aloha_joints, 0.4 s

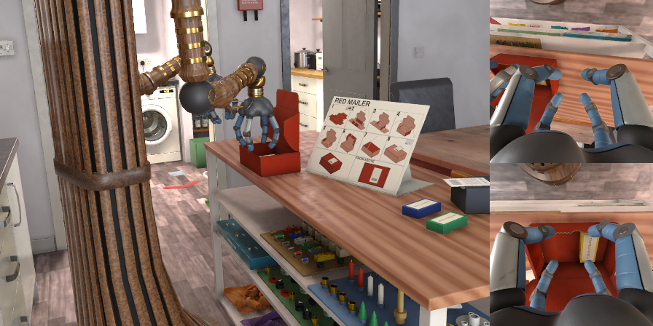R joints 3 0 -30 104 1 -101 1, 493 -28 106, 2 4 -100, 90 44 4, 93, tips 0 -56 178, 56 0 179, 0 56 179, -56 0 179. L joints -8 -8 9 121 13 -103 -58, 503 201 180, 16 -19 -97, -47 85 -24, 60, tips 0 40 179, 40 0 179, 0 -39 179, -39 0 179. Torso joints 666. Base. Camera -727 -1536 512, 59 77 -24, 79 -62 -5
[-0.132, -0.143, 0.150, 2.105, 0.223, -1.798, -1.012, 0.31, 0.000, 0.040, 0.179, 0.040, 0.000, 0.179, 0.000, -0.039, 0.179, -0.039, 0.000, 0.179, 0.059, -0.006, -0.517, 1.806, 0.023, -1.760, 0.012, 0.47, 0.000, -0.056, 0.178, 0.056, 0.000, 0.179, 0.000, 0.056, 0.179, -0.056, 0.000, 0.179, 0.666, 0.000, 0.000, 0.000]

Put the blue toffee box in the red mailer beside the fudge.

[-0.132, -0.141, 0.150, 2.103, 0.222, -1.798, -1.011, 0.31, 0.000, 0.039, 0.179, 0.039, 0.000, 0.178, 0.000, -0.039, 0.179, -0.039, 0.000, 0.179, 0.116, -0.154, -0.416, 1.946, -0.060, -1.798, -0.168, 0.47, 0.000, -0.056, 0.178, 0.057, -0.001, 0.179, 0.000, 0.056, 0.179, -0.056, 0.000, 0.179, 0.666, 0.000, 0.000, 0.000]
